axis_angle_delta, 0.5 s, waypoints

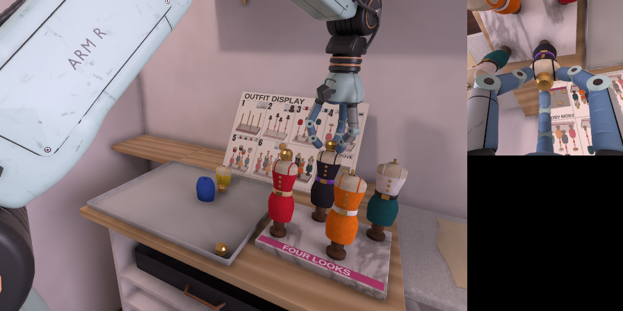R 430 -391 212, -1 0 -100, 89 47 -1, 35, tips 0 -26 147, 22 13 147, -22 13 147. Base. Camera -143 -244 385, 93 11 -36, 13 -99 3

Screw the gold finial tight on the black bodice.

position: -0.1 0.1 0.0; rotation: 0.01 -0.01 1.00 63.3; gripper: 2.7; thumb: 0.0 0.2 0.0; index: -0.4 -0.2 -0.1; middle: 0.3 -0.2 -0.1
base: 0.0 0.0 0.0
